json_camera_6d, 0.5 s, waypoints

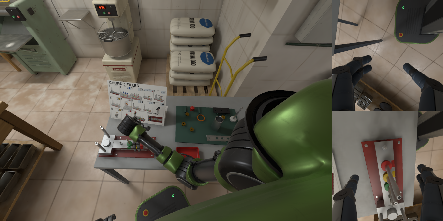R -166 174 849, 4 69 72, -3 72 -69, 126, tips 0 -74 146, 12 73 147, -12 73 147. L -241 552 636, -11 36 93, 38 88 -29, 70, tips 0 44 145, 12 -43 147, -12 -43 147. Base. Head -28 54. Camera 1736, 0 -58 -81
{"right": {"position": [-0.166, 0.174, 0.849], "rotation": [0.999, -0.005, -0.050, -0.031, 0.722, -0.691], "gripper": 0.126, "thumb": [0.000, -0.074, 0.146], "index": [0.012, 0.073, 0.147], "middle": [-0.012, 0.073, 0.147]}, "left": {"position": [-0.241, 0.552, 0.636], "rotation": [0.917, -0.325, 0.233, 0.385, 0.876, -0.291], "gripper": 0.070, "thumb": [0.000, 0.044, 0.145], "index": [0.012, -0.043, 0.147], "middle": [-0.012, -0.043, 0.147]}, "base": [0.000, 0.000, 0.000], "head": [-0.487, 0.949]}

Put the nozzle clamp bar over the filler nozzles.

{"right": {"position": [-0.164, 0.155, 0.825], "rotation": [0.940, 0.342, -0.020, -0.287, 0.755, -0.590], "gripper": 0.105, "thumb": [0.000, -0.061, 0.145], "index": [0.012, 0.060, 0.147], "middle": [-0.012, 0.059, 0.147]}, "left": {"position": [-0.241, 0.552, 0.636], "rotation": [0.917, -0.324, 0.234, 0.384, 0.876, -0.291], "gripper": 0.070, "thumb": [0.000, 0.044, 0.145], "index": [0.012, -0.043, 0.147], "middle": [-0.012, -0.043, 0.147]}, "base": [0.000, 0.000, 0.000], "head": [-0.487, 0.949]}
